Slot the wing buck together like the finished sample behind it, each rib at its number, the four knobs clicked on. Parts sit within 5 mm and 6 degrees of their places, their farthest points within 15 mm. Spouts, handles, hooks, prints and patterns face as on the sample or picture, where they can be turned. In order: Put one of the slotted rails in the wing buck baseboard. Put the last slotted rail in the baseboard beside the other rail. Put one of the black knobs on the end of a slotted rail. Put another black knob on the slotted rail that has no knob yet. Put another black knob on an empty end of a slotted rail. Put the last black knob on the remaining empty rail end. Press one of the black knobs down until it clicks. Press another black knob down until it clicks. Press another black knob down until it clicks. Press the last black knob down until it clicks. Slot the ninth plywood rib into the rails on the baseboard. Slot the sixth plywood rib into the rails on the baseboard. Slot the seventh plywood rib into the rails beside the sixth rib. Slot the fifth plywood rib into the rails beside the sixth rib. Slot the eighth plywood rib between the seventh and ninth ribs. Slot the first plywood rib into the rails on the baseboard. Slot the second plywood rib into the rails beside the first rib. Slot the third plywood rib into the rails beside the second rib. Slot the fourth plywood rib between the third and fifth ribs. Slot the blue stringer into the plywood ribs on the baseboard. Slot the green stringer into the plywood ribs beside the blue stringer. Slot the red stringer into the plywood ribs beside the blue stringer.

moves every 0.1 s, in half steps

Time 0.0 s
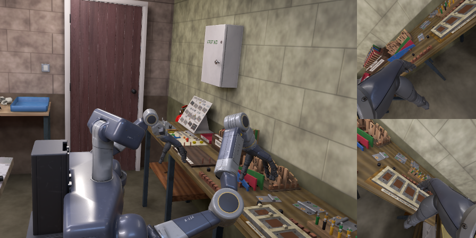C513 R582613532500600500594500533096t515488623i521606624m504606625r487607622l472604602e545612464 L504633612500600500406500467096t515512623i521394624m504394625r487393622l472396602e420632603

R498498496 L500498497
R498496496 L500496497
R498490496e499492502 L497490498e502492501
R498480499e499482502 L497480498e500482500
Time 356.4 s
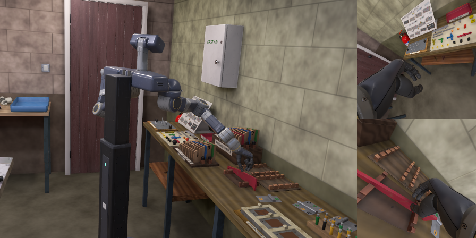C513 R605661676514599492593490534017t515531624i523563626m506563625r490540566l478539559e538589730 L394607853500600500441500420017t515469624i524437626m506437625r490460566l479461560e377615787

R501522496
R501524496
R500522497
R500516497
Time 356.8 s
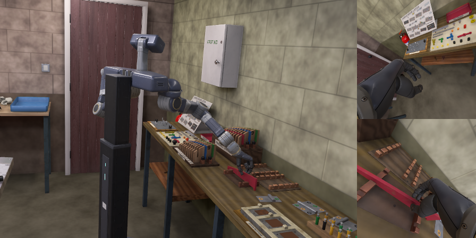C513 R605666676514599492593490534017t515531624i523563626m506563625r490540566l478539559e538592729 L394607853500600500441500420017t515469624i524437626m506437625r490460566l479461560e377615787

R500508497
hold
hold
Rt500504500i500495500m500496500
Rt500505500i500494500m500495500
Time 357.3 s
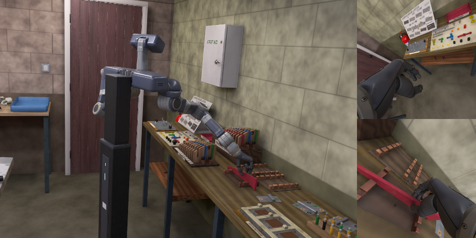C513 R605667676514599492593490534013t515533624i524560626m506561625r490540566l478539559e538593728 L394607853500600500441500420017t515469624i524437626m506437625r490460566l479461560e377615787

Ri500494500m500495500
Rt500504500i500494499m500495500
Rt500499500i500494499m500495500
Ri500499500m500495500
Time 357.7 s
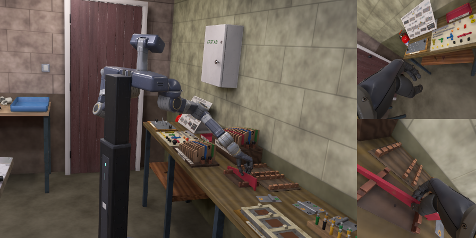C513 R605667676514599492593490534007t515533625i524555626m507555626r490540566l478539559e538593729 L394607853500600500441500420017t515469624i524437626m506437625r490460566l479461560e377615787

Rt500506498i499498499m500499499
Rt501516495i499495498m499497498r500500498l501500498
Rt502523492i498491496m499494496r500500497
Rt502522492i498489496m499491495l501500497
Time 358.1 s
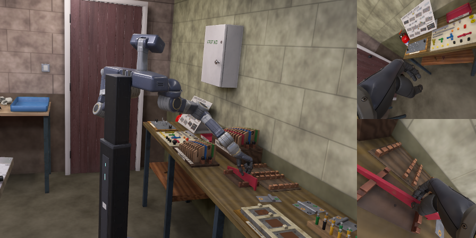C513 R605667676514599492593490534004t515537624i524555625m506556625r490540564l479539557e538593729 L394607853500600500441500420017t515469624i524437626m506437625r490460566l479461560e377615787

Rm499490495r500500497
Rr500500497l501500498
Rr500500497l500500498
Rr500500497l500500498
hold
Rr500501497l500501498
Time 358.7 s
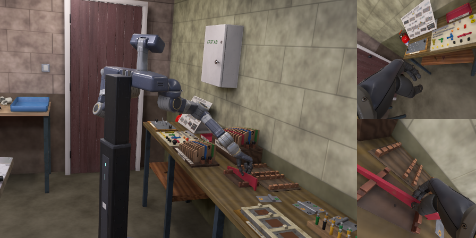C513 R605667676514599492593490534004t515537624i524555626m505555625r491540559l479539554e538593728 L394607853500600500441500420017t515469624i524437626m506437625r490460566l479461560e377615787

Re486522502
Re468556499
Ri497489495r499501499l500501498e456576495
Re454578488
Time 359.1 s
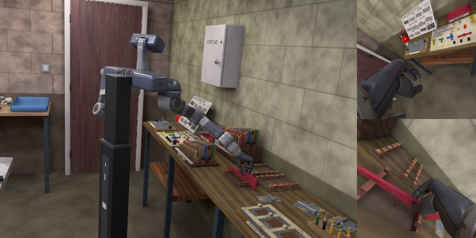C513 R605667676514599492593490534004t515537624i524555626m505555625r490541557l479541552e532603728 L394607853500600500441500420017t515469624i524437626m506437625r490460566l479461560e377615787

Re454574481
Rr500501499l500501499e458572473
Re460570467
Re461566461
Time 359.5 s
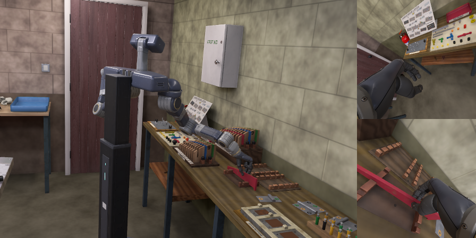C513 R605667676514599492593490534004t515537624i523555625m505555625r490542556l478542551e522619723 L394607853500600500441500420017t515469624i524437626m506437625r490460566l479461560e377615787

R498500496500500500500e461562456
Re463560450
Re466556445
R500498497e471546446
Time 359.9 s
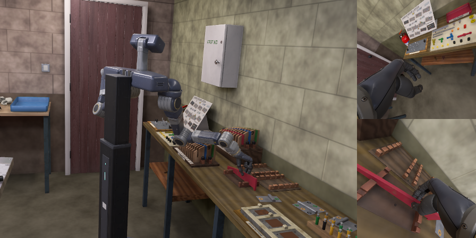C513 R605667676514599492593490534004t515537624i523555625m505555625r490542556l478542551e514632712 L394607853500600500441500420017t515469624i524437626m506437625r490460566l479461560e377615787

R500480497e490522467
R500456497e512498497
R500428497 L500498497
R501406498
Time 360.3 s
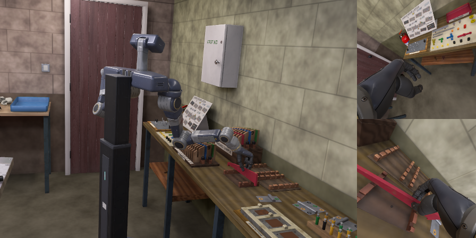C513 R605658676514599492593490534004t515537624i523555625m505555625r490542556l478542551e515634709 L394607853500600500441500420017t515469624i524437626m506437625r490460566l479461560e377615787

R498394499
R493394502e554456525
R480406520499500502500e529460532
R462422541e496476532
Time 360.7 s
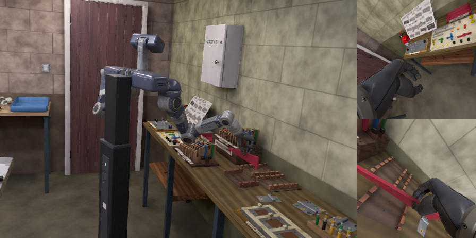C513 R603635678514599491593490534004t515536624i523555625m505555625r490542556l478542551e525626714 L394607853500600500441500420017t515469624i524437626m506437625r490460566l479461560e377615787

R445452564497500500500e453500530
R434480575496500499500e416520522
R430496580e400530510
R430502577498500499500e397528498
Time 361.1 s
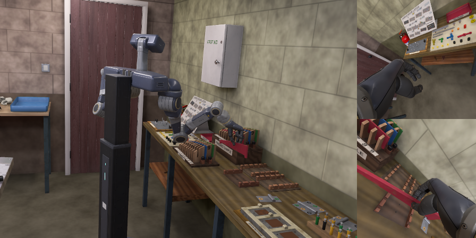C513 R589629695515598489593490534004t515537624i523555625m505555625r490542556l478542551e509629719 L394607853500600500441500420017t515469624i524437626m506437625r490460566l479461560e377615787

R433504577497500498500e398526486
R431504579496502499500e405524477
R430504580e414520471
R430504580497500500500e424514468
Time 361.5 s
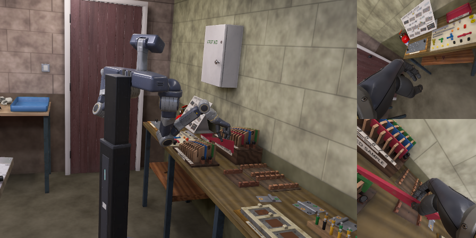C513 R574630712516598486594490534004t515537624i523555625m505555625r490542556l478542551e487634714 L394607853500600500441500420017t515469624i524437626m506437625r490460566l479461560e377615787

R430504580e434508468
R430504580497500500500e446506472
R430504580496500499500e454502478
R431502579e460496487
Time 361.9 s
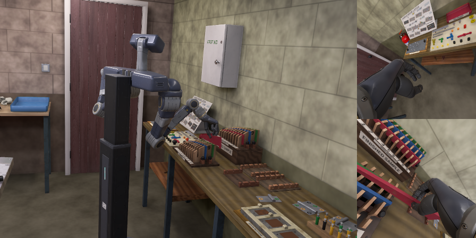C513 R559631730517597483593489534004t515537624i523555625m505555625r490542556l478542551e475636707 L394607853500600500441500420017t515469624i524437626m506437625r490460566l479461560e377615787

R430502580497500500500e464490495
R430504580497500500500e467488500
R433506577497500500500e472486504
R435508574497500500500e475486506
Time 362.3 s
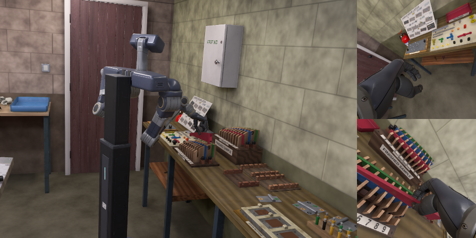C513 R544632748517597481593490534004t515537624i523555625m505555625r490542556l478542551e468633706 L394607853500600500441500420017t515469624i524437626m506437625r490460566l479461560e377615787

R446522562498500499500e480492500
R457538548498500499500
R472546531
R484548515
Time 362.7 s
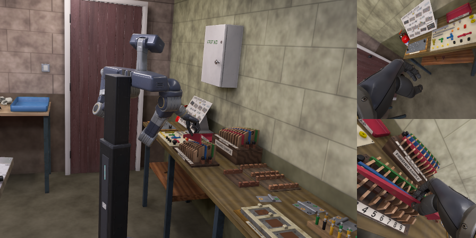C513 R534639760518596479593490534004t515537624i523555625m505555625r490542556l478542551e465633705 L394607853500600500441500420017t515469624i524437626m506437625r490460566l479461560e377615787

R494542505
R497532500
R498518499
hold
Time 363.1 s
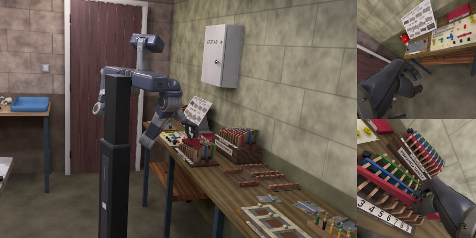C513 R533647761518596479593490534004t515537624i523555625m505555625r490542556l478542551e467636701 L394607853500600500441500420017t515469624i524437626m506437625r490460566l479461560e377615787

hold
R500498497500500500500
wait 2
R500500497500500503500
R500504497502500504500
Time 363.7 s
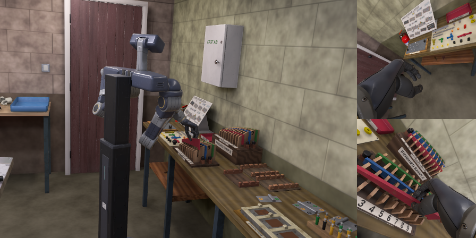C513 R533647761517596479593491534004t515537624i523555625m505555625r490542556l478542551e467636701 L394607853500600500441500420017t515469624i524437626m506437625r490460566l479461560e377615787

R501508498
R500512497
R500514497
R501514496502500501500
